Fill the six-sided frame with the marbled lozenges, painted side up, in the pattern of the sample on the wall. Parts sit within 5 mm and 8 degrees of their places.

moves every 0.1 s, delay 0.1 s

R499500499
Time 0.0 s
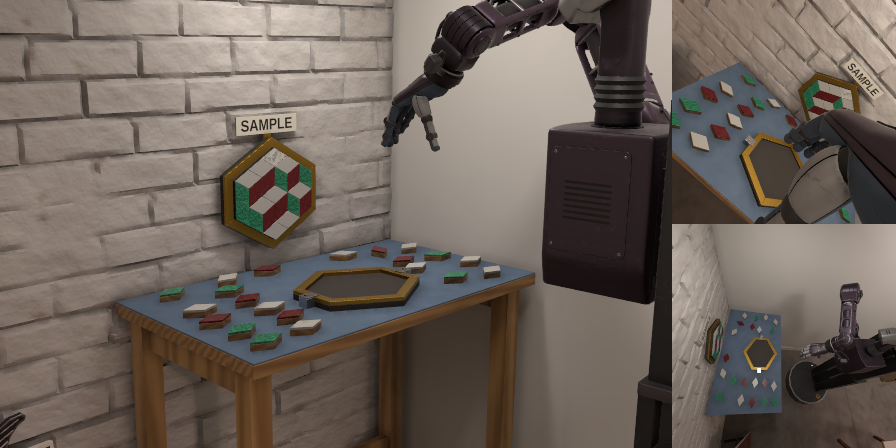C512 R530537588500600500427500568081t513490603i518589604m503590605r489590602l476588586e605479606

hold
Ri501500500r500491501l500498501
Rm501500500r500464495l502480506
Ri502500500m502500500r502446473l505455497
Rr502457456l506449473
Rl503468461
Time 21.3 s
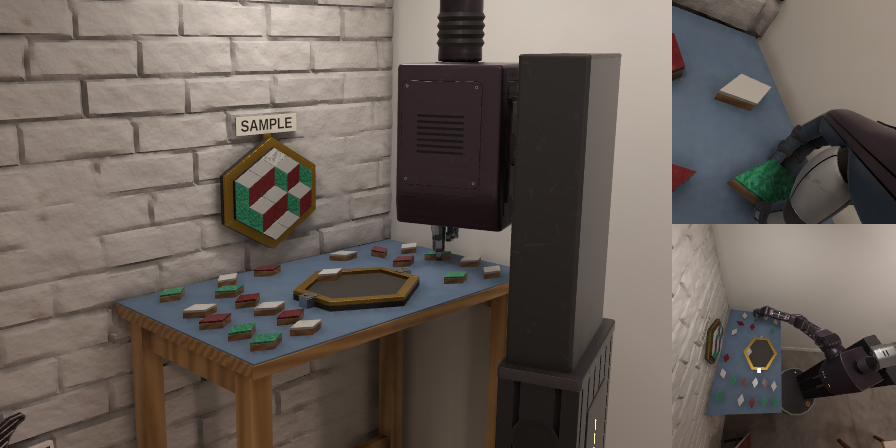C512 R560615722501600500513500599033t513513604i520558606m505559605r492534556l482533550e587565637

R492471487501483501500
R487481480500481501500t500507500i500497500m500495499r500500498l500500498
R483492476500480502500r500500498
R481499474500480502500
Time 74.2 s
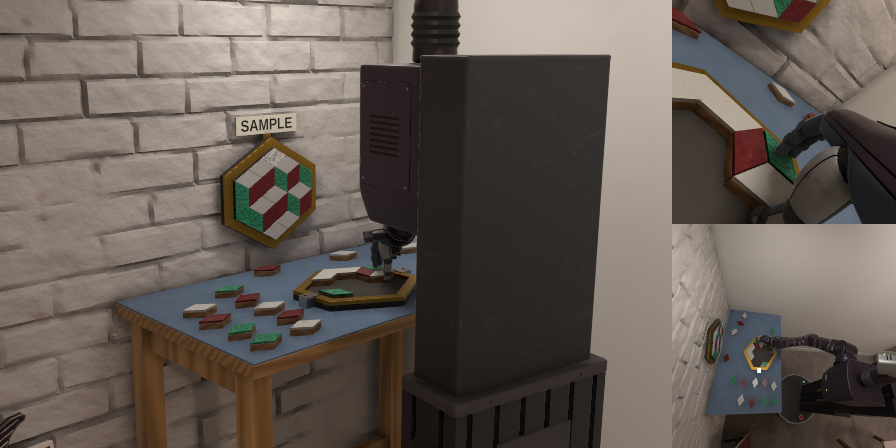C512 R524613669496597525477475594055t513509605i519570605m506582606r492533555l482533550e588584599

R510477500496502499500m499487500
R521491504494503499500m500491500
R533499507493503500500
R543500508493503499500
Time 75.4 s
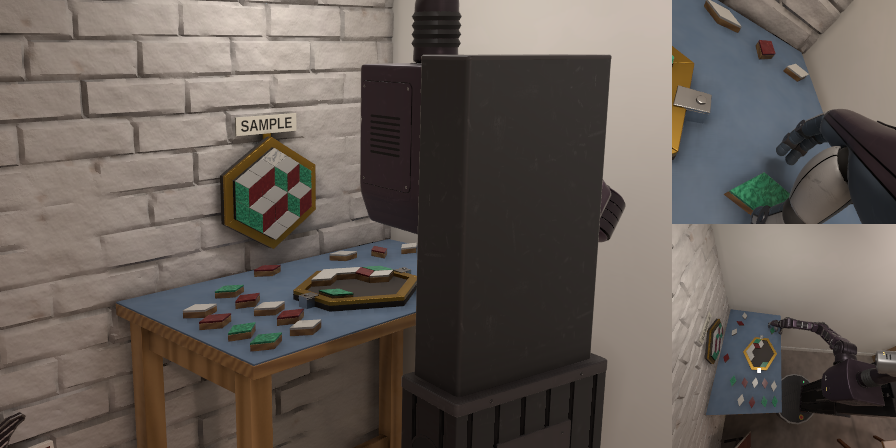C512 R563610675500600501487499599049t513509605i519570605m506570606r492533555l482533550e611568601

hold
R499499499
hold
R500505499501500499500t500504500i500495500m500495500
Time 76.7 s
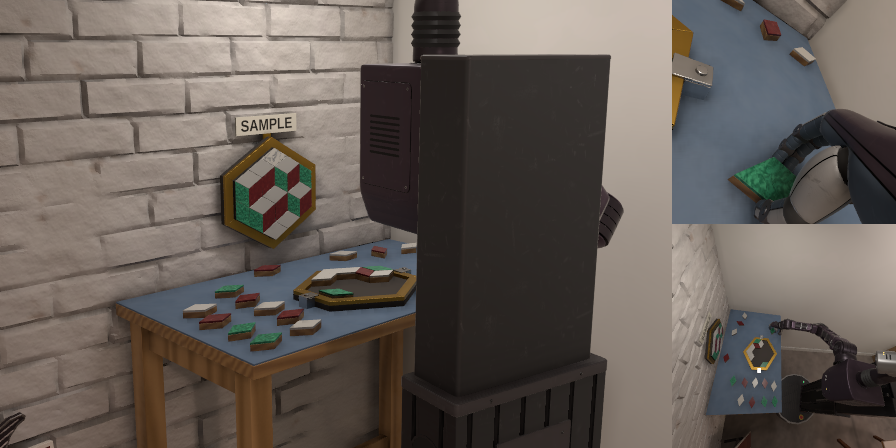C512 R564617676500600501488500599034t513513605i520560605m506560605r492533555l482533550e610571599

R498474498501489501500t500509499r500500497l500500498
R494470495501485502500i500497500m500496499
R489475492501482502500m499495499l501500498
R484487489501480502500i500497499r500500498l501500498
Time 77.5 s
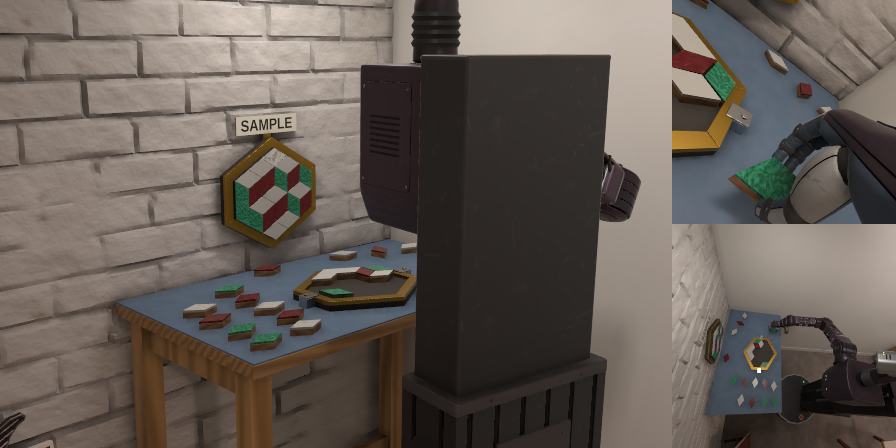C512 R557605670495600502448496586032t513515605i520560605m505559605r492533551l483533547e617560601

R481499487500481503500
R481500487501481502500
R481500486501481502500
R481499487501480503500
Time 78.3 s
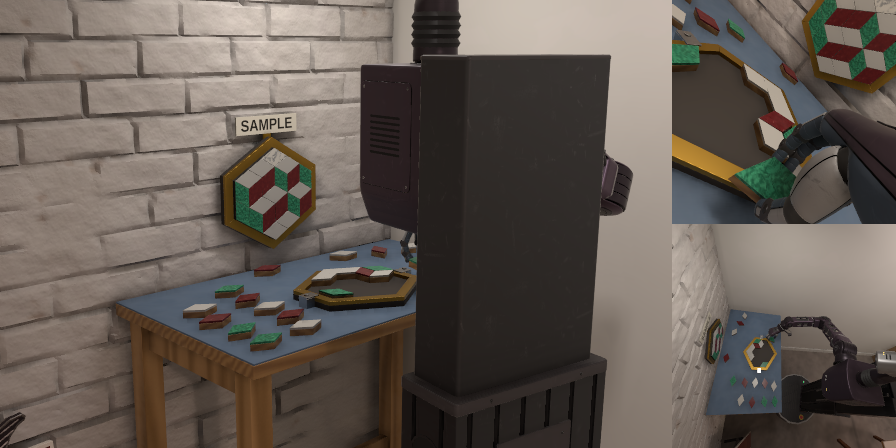C512 R541605660487599499411489544032t513515605i520560605m505559605r492534550l482533545e615558605

R481500487500481502500
R481500487500480503500
R481499487501480503500
R481499487501481502500
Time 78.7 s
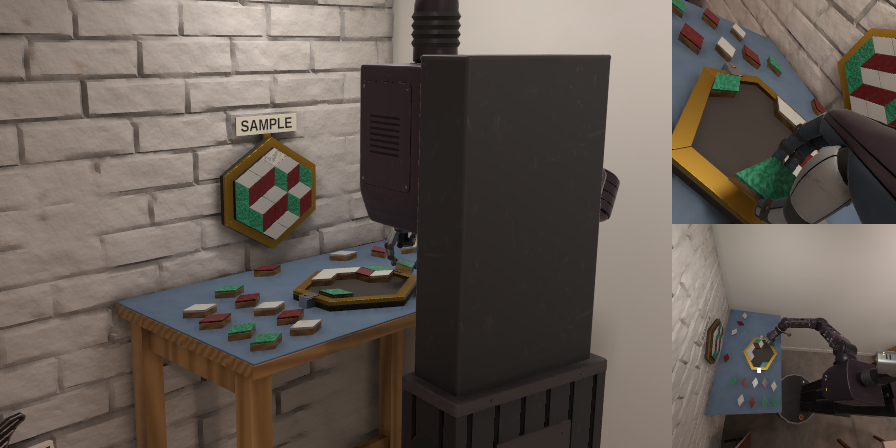C512 R533605655485599496403485518032t513515605i520560605m505559605r492534550l482533545e610562608

R481500487501481502500
R481500487501480502500
R482500487501480502500
R481499487501481503500
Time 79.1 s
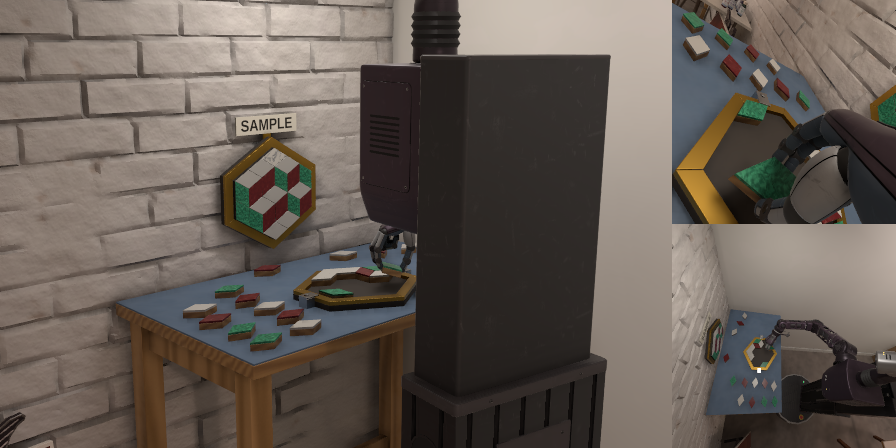C512 R526605649483598493402482489032t513515605i520560605m505559605r492534550l482533545e603566611

R481499487501481503500e482500512
R481499487501481502500e483493516
R482500487501481502500e483491517
R481500487500481502500e481491516
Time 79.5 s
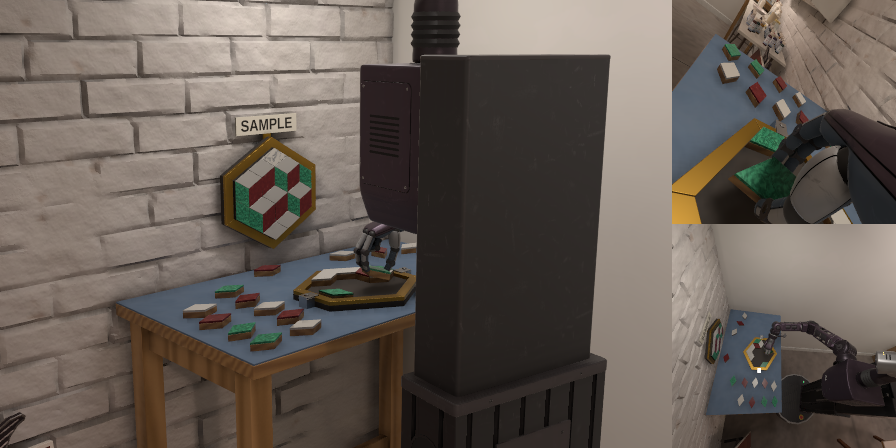C512 R518605644482598490410479463032t513515605i520560605m505559605r492534550l482533545e595566616

R483501488500480502500e480491516
R486504491501480503500e479492515
R491505494501485502500e484494510
R495503497501493501500e492496505
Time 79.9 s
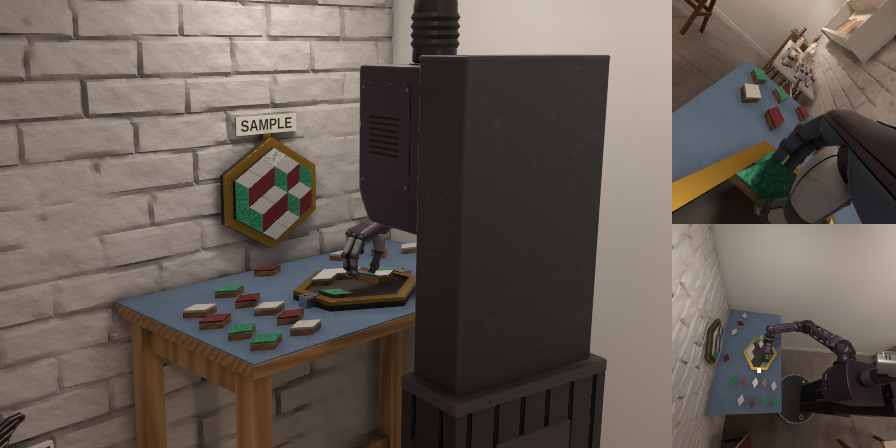C512 R511606639482597485425477439032t513515605i520560605m505559605r492534550l482533545e587562623

R499500498
R500499498500500500500
R500499499
hold
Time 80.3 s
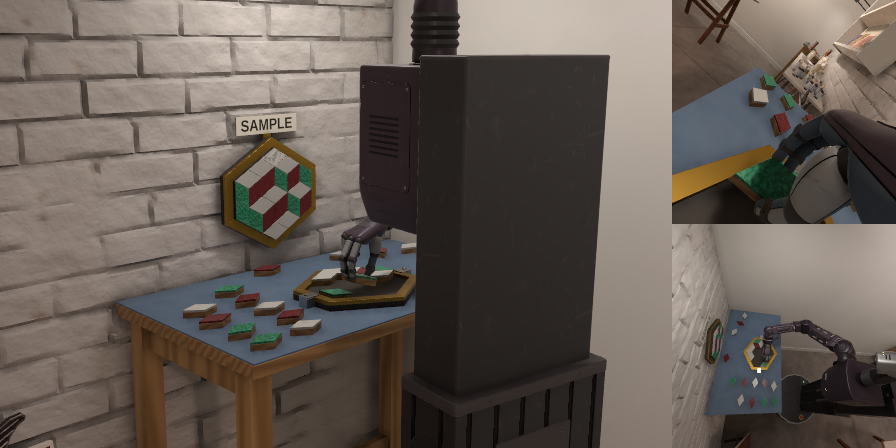C512 R510607639482597484429476434032t513515605i520560605m505559605r492534550l482533545e585561624

R499501499
R499510498501498500500e497501500
R499519497501497500500e495501501
R499516497501498500500e496499502
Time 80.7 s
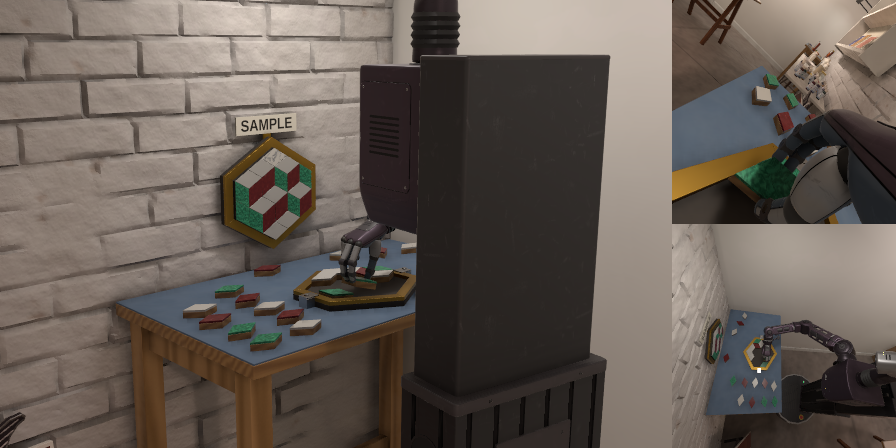C512 R510609639482597484430476432032t513515605i520560605m505559605r492534550l482533545e584562624

R499509497501499500500e499498501
R500503498
hold
hold
hold
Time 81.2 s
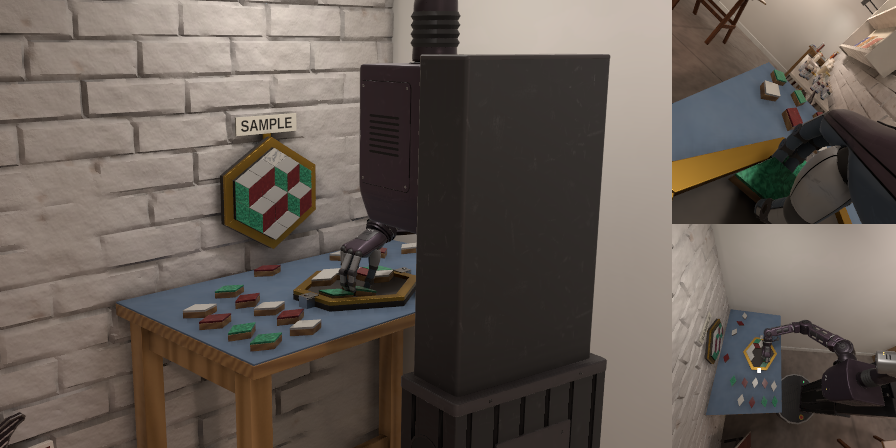C512 R510613638482597485431477431033t513514604i520560605m505559605r492534550l482533545e583561624

Rt500503499i500499500m500497499
Rt500499500i500499500m500499500
Rt500498500i500502500m500502500
Rt500496500i500505500m500505500
Rt500493500i500510500m500512500r500500501l500500501
Rt500495500i500511500m500513500r500500503
Rt500498500i500512500m500512500
Rt500501500m501511500r500500503l500500501
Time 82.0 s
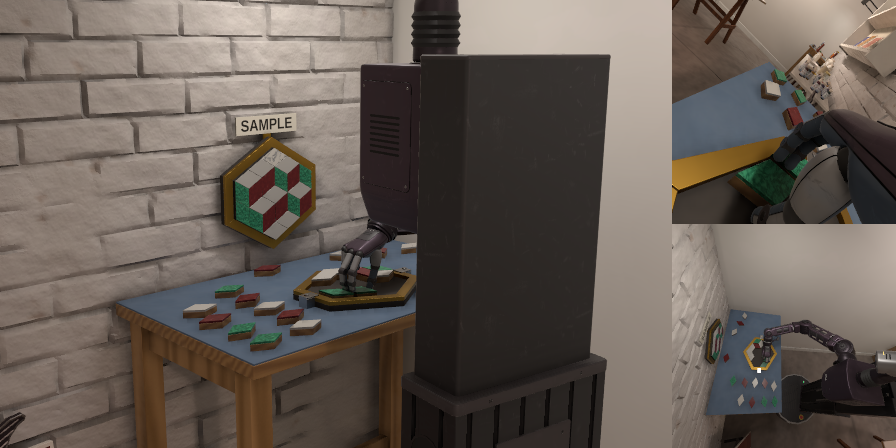C512 R511613638482597485431477431045t513508605i519565605m505565605r492534551l482533546e583561624

Ri500500501m501511501l500500501
Rm501512501r500500502l500500501
R496500496m501512502l500500501
R494499493i500498500m501513502r500500502l500500501
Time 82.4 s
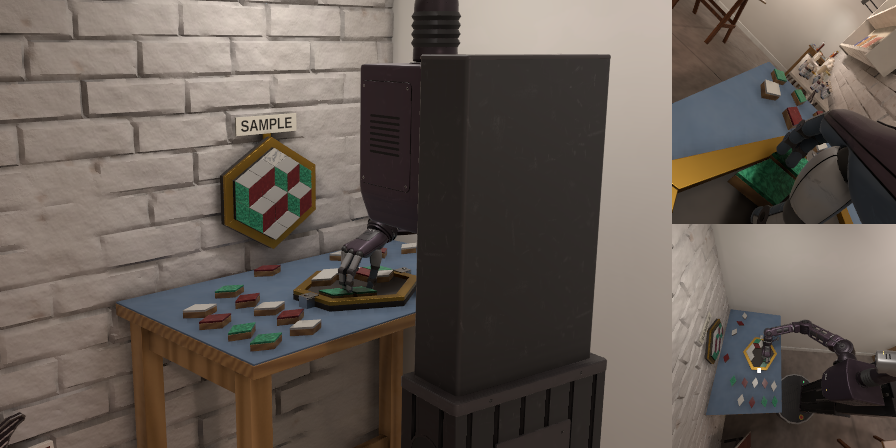C512 R511613639482597485431477431047t513509605i520571606m505566604r492534554l482533547e583561624

R492499491m501514502l500500501
R492500491m501517503l500500501
R494500493m501520503l501500502
R498499496m501524503e501497502
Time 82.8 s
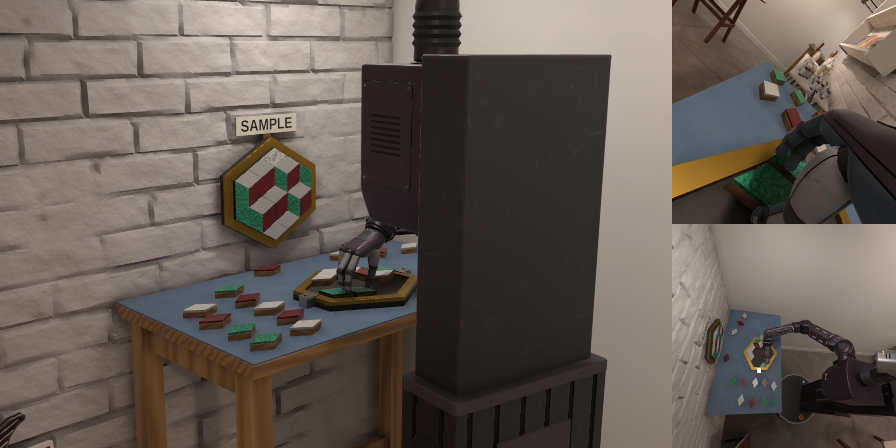C512 R509613637482597485431477432044t513509605i520569606m505560603r492534556l482533548e583561624

R499491498500497500500m501527503l500500501e501490506
R498478498501493500500m501528503e500480511
R496475494503489499500m500499500e496477514
R490485484503485498500m499487500e487481513
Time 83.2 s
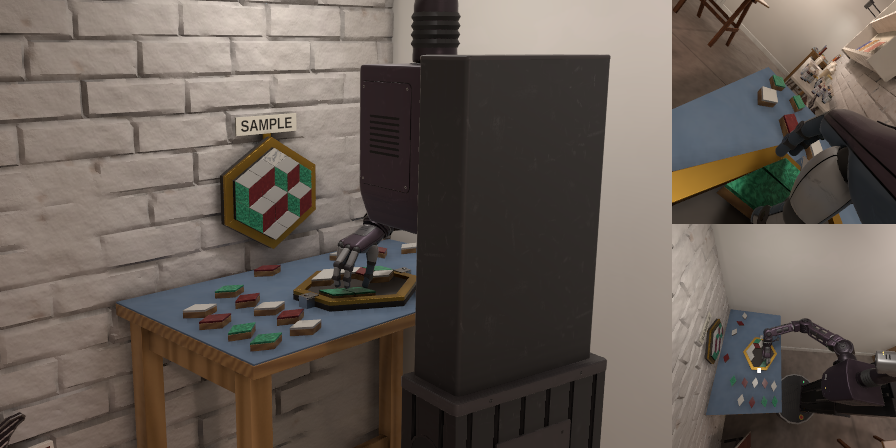C512 R509609637483597485434477428056t513509605i520569606m506585606r492534556l482533550e583557627

R481495472504482498500m499485499e478487511
R473499461504480499500e472494508
R469499455504480499500e467496507
R468499452504480498500e462495506
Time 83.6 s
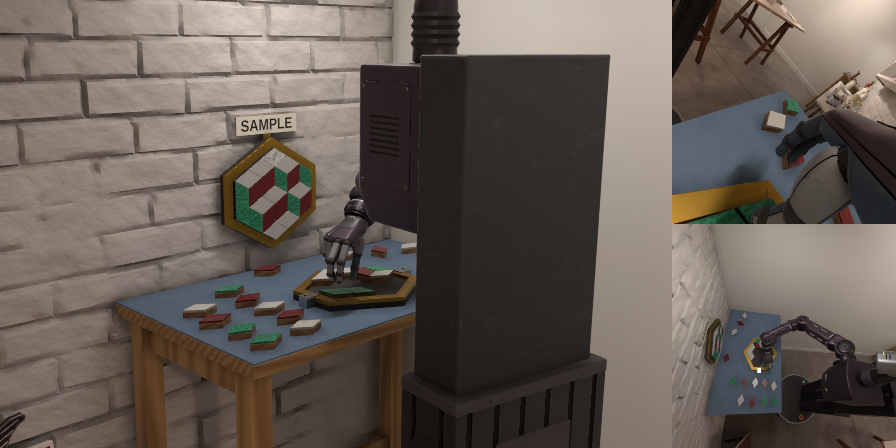C512 R502605627488598487453483414049t512509605i520569606m505571605r492534556l482533550e575551631

R468499452504481498500e457496503
R468499452504481499500e453493501
R468499453504481499500e450494497
R468499452504481499500e444493493
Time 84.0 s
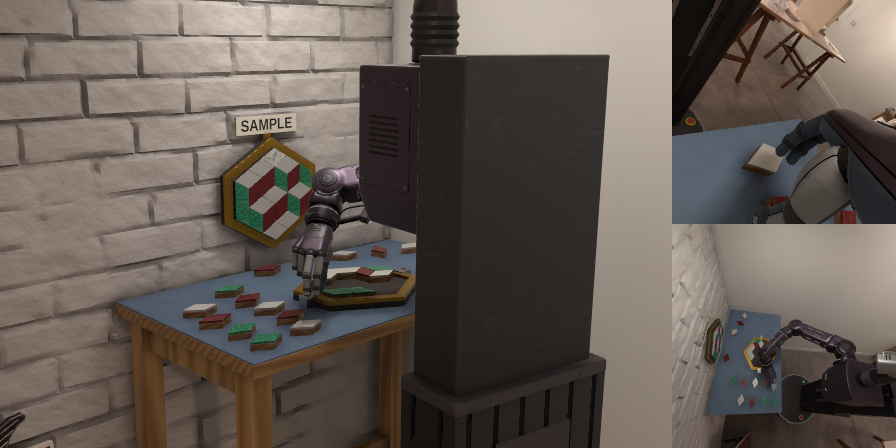C512 R489605608494599490479489403048t512509605i520569606m505570605r492534556l482533550e558549633

R468500452505481499500e442492488
R468500452505481499500e442493482
R472507457504481499500e445495477
R477519465504480498500e450499472
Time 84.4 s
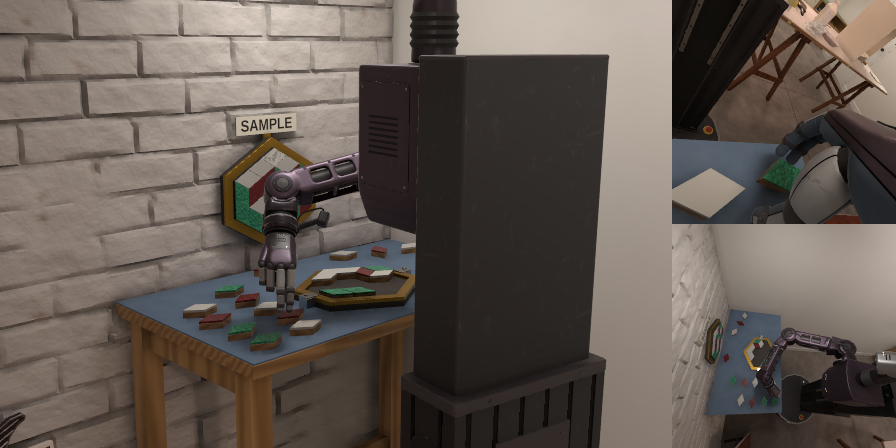C512 R476605588498600496506496400048t512509605i520569606m505570605r492534556l482533550e534546628

R485522477503485499500e464505475
R493512489502492500500
R499503497
hold
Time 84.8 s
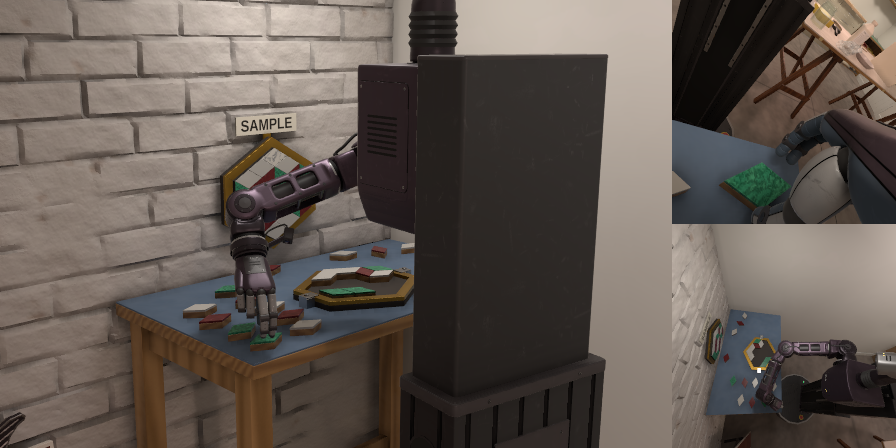C512 R469612578500600500527500404048t512509605i520569606m505570605r492534556l482533550e519547619

hold
R500509499500501500500t500504500i500496500m500495500
R500518499
R501515499t500504500i500495500m500495500
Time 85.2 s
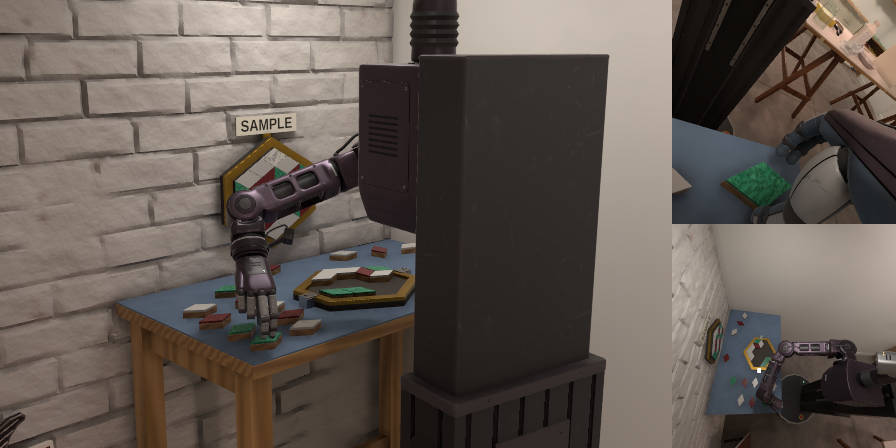C512 R469613578500600500527500404047t512509605i520569606m505569605r492534556l482533550e519548618

Rt500504500i500495500m500495500
R500500500t500504500i500494500m500495500
Rt500504500i500494500m500495500
Rt500504500i500494500m500495500
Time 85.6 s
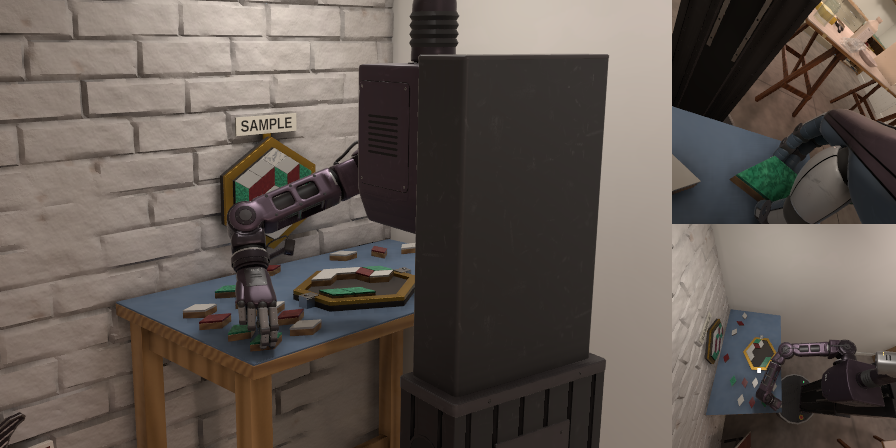C512 R469617578500600500527500404035t513515605i520562606m505562605r492534556l482533550e519550617

R500498499500501500500t500499500i500499500m500498500
R500489499499504501500t500505499i500497499r500500499
R501479501499507501500t501508499m500499499r500500497l501500498
R504472509498512501500t501509499i500496499m500498499
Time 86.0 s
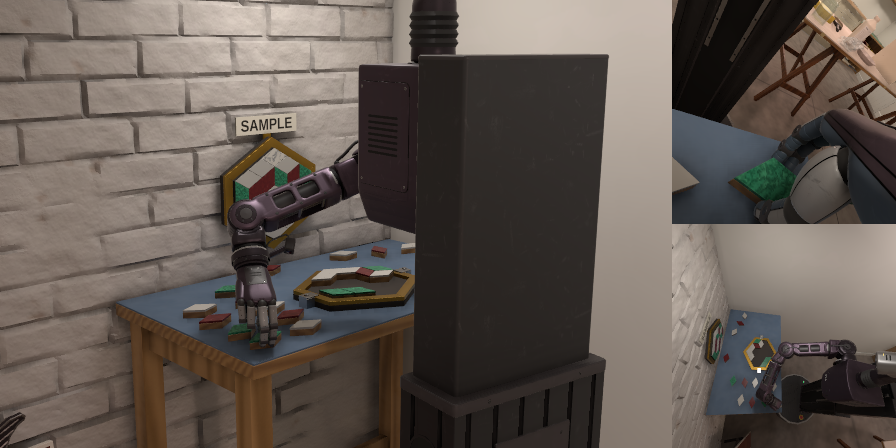C512 R469615578500600500525500403033t512514605i520560606m505560606r492534556l482533550e520549618

R508471519498516500500m500497499e525482523
R511481531497518500500r500500498l500500498e532486523
R514492540497518500500r500500498
R516499543498518501500
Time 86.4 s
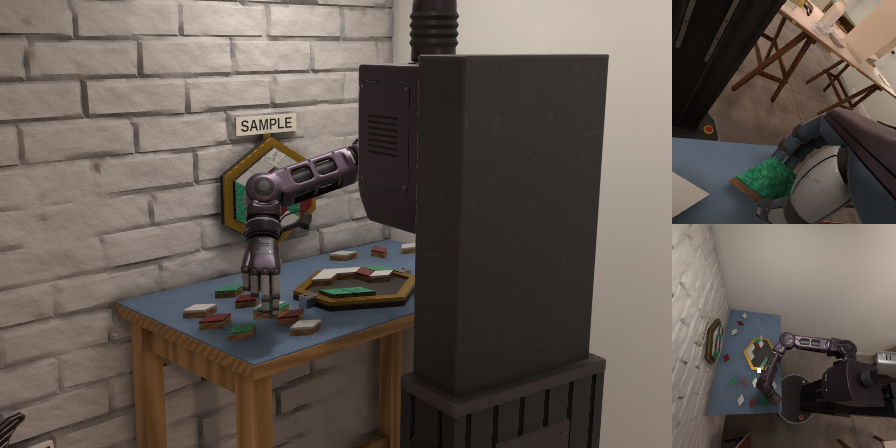C512 R472605586498600497504497400032t513515605i520560605m505560605r492534553l483533547e530543627

R516500543498518501500r499501498l500501499
R516501543498518500500
R516500543498517500500
R516500543498517500500e530497507
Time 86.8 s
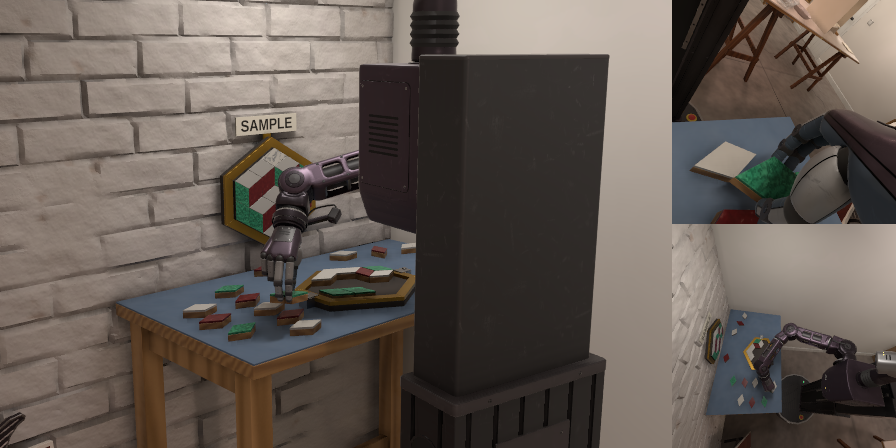C512 R479605604496600494478493403032t513515605i520560605m505560605r491535550l482534546e545544633

R516500543498518501500e528497506
R515500543498518501500
R515499543498518501500
R516500542498518500500
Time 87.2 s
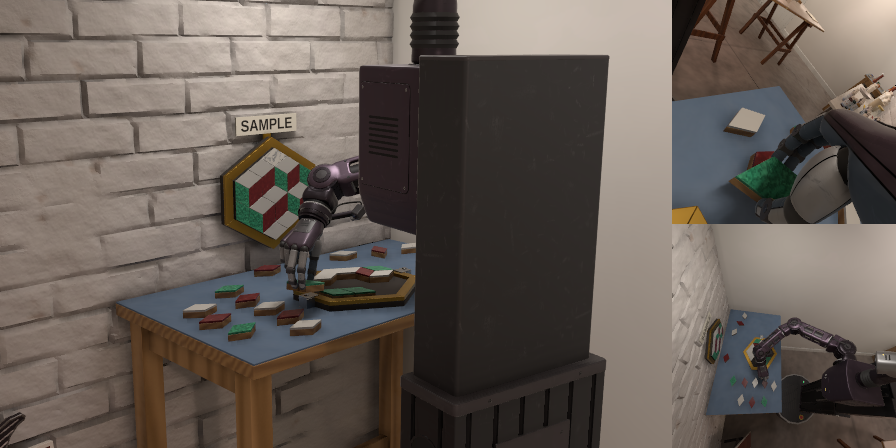C512 R485605623493599492454490412032t513515605i520560605m505560605r491535550l482534546e557543635

R515501541498517500500
R513504534498517500500
R510506526499516501500
R505505514500511500500
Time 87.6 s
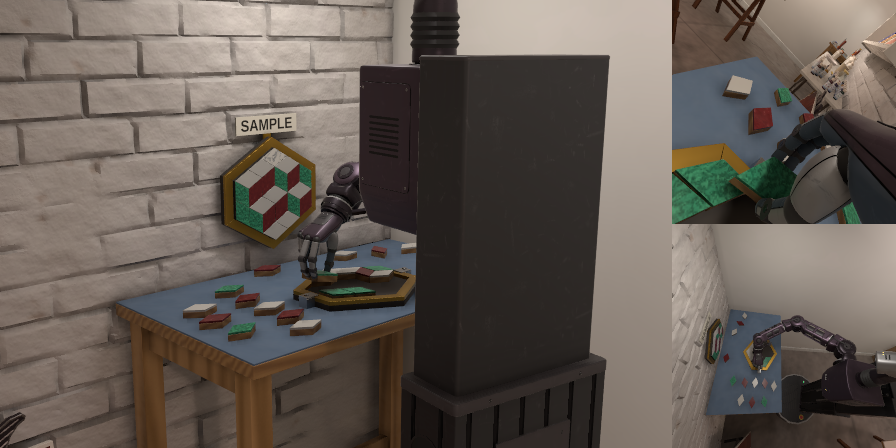C512 R491606640491599490434487426032t513515605i520560605m505560605r491535550l482534546e564544635

R501502504500504500500
hold
hold
R500499498
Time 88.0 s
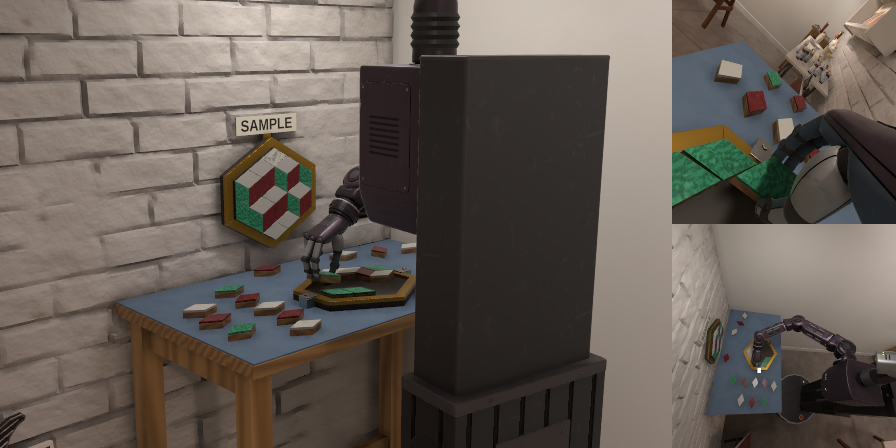C512 R493607644490599490427486433032t513515605i520560605m505560605r491535550l482534546e566545634

R500505498500501500500e499499500
R500515497
R499518497500501500500
R500512496
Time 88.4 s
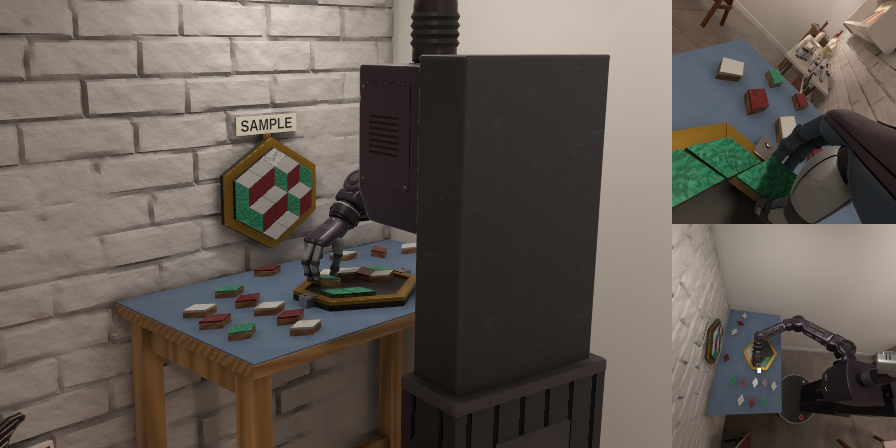C512 R493610643489599490427486434032t513515605i520560605m505560605r491535550l482534546e565546634

R500505498
hold
hold
R500499498
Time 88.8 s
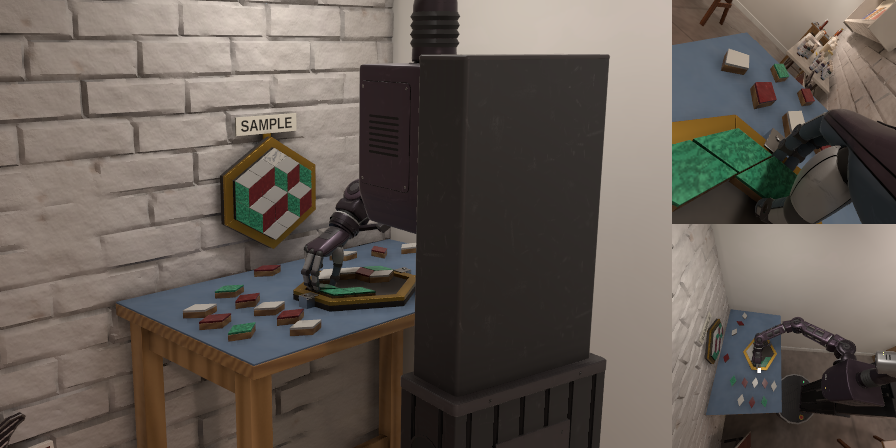C512 R493614643489599490426486434032t513515605i520560605m505560605r491535550l482534546e565548633

hold
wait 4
R500499498
hold
hold
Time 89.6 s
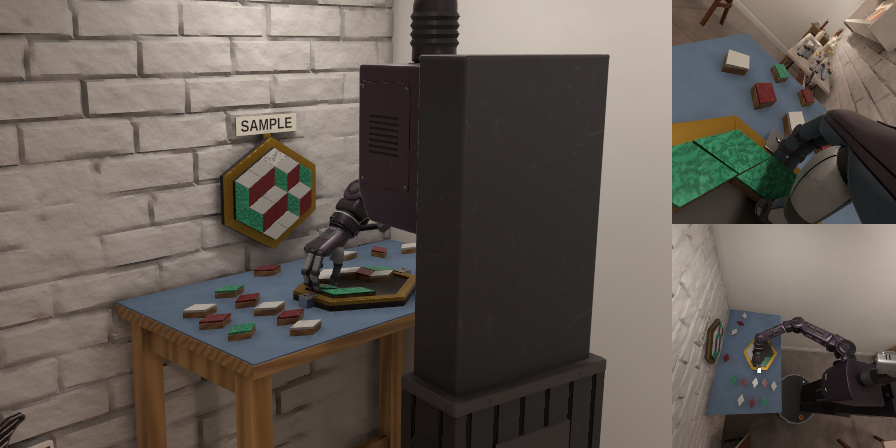C512 R493613642489599490426486434032t512515605i520560605m505560605r491535550l482534546e565548633

Rt502507499l500500499
hold
Rt502505499
Rt500502500i500499500m500499500l500500501
Rt500499500i500501500m500501500
Rt500497500i500504500m500504500
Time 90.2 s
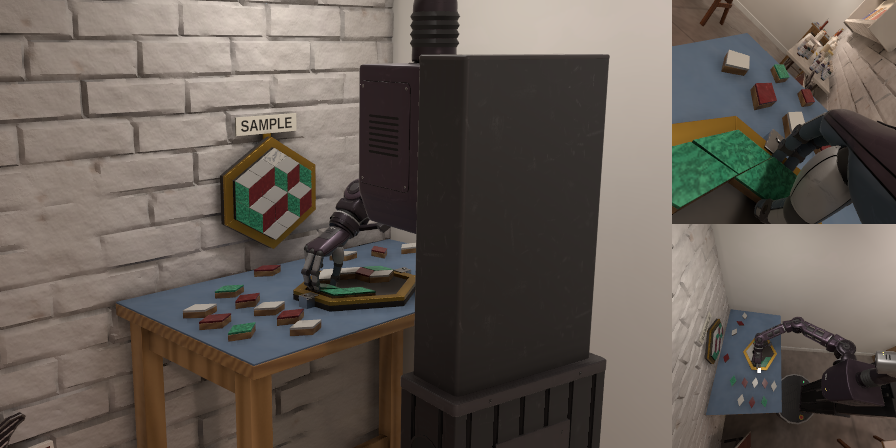C512 R493613642489599490426486434033t513514605i520560606m505560605r491535550l482534545e565548633

Rt500495500i500506500m500506500
R500499499t500493500i500510500m500508500r500500502l501499502
Rt500496500i500507500
Rt500499500l501499502
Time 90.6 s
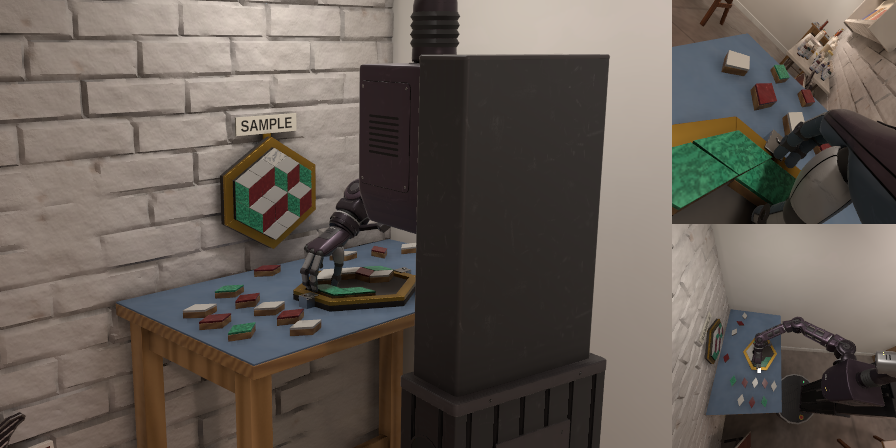C512 R493613642489599490426486434046t512509605i520568606m505567605r491535551l482534547e565548633

Rr500500502l500499502
R497499496l500500501
R495499494r500500502l500500502
R495500495
R496500497
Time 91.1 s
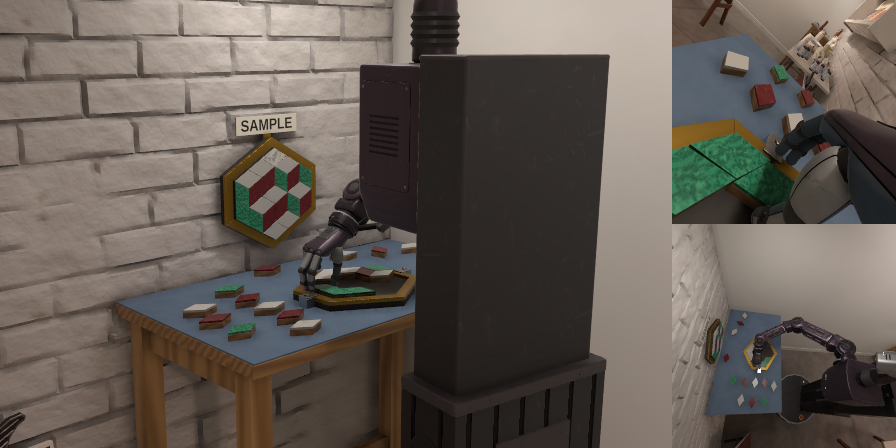C512 R492613641489599490426486434048t512509605i520570606m505569605r491535554l482533549e565548633

R500499500r500499501
R503495502500501500500
R503483502500504499500
R501473499501508499500
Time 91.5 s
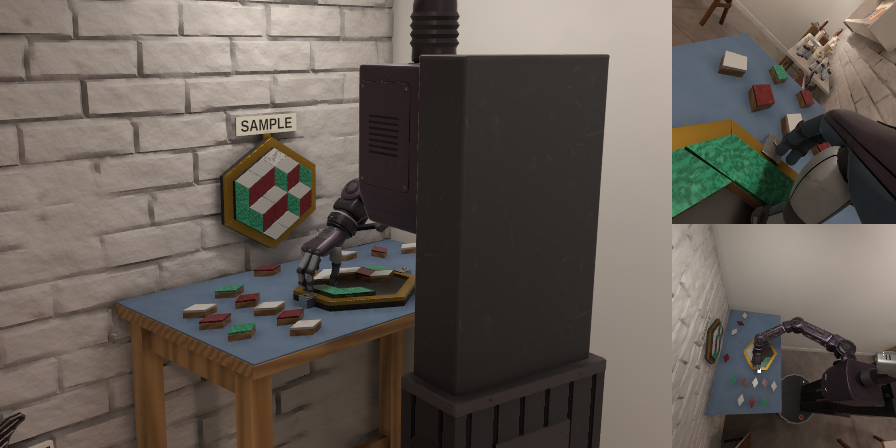C512 R492613642489599490426486434048t512509605i520570606m505569605r491534555l482533550e565548634

R499478491501514498500
R498489482501518497500e520483503
R496497472501520497500e515482503
R495499466500520497500e510481503
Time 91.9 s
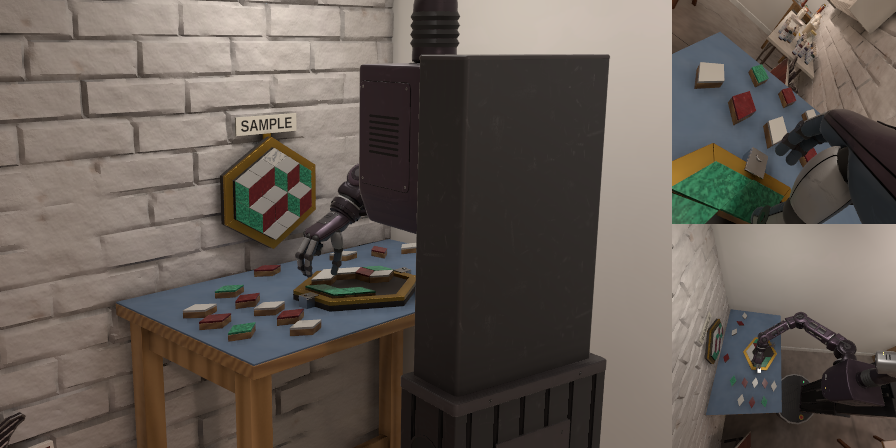C512 R492605639491599493415489449048t512509605i520570606m505569605r491534555l482533550e572541635

R495500465500518498500e501479504
R495500468500516498500e496480504
R495499468500516498500e496491502
R495499466499517498500e501511498
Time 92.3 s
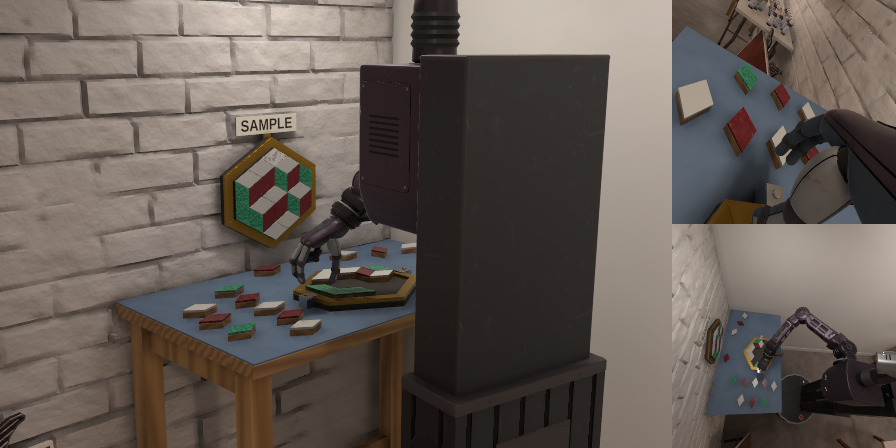C512 R490605626493600497404492472048t512509605i520570606m505569605r491534555l482533550e573533637

R495500465500518498500
R495500466501519497500
R494499465501521497500
R493499464501521498500
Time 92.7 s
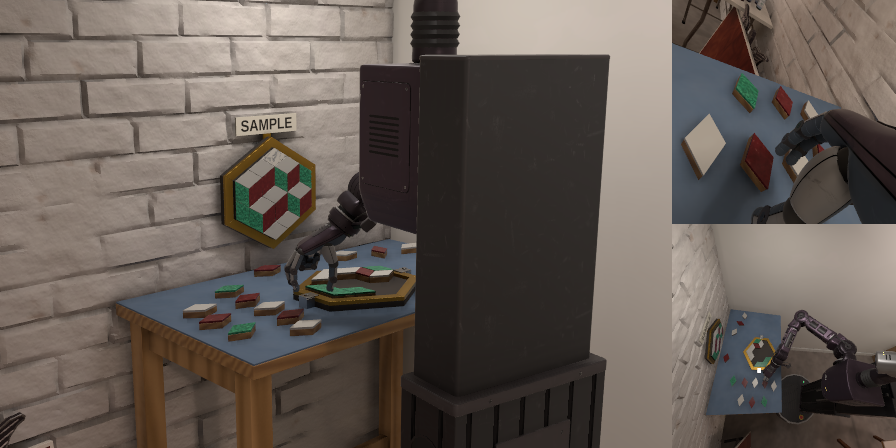C512 R489605612496600498400496496048t512509605i520570606m505569605r491534555l482533550e573541635

R493503464501521498500
R494515470501520498500e474530489
R496523478501519498500
R498518488500512498500
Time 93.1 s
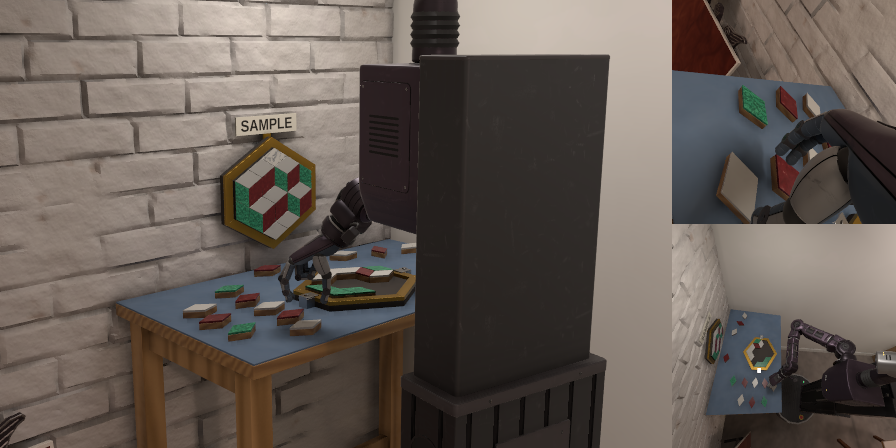C512 R486607598499600500403499525048t512509605i520570606m505569605r491534555l482533550e565555631

hold
R500501499
hold
hold
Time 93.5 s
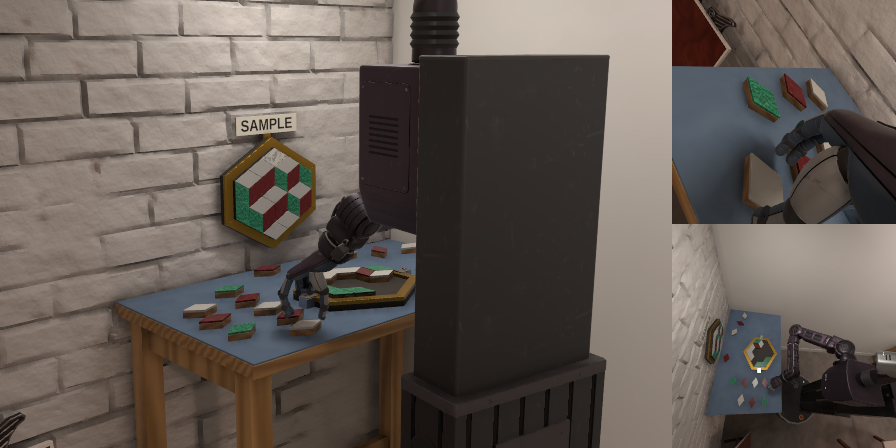C512 R486612595500600500407501536048t512509605i520570606m505569605r491534555l482533550e562560628

hold
hold
R499501500
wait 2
R500501499t500501500i500499500m500499500
R500509499501499501500t500504500i500495500m500495500
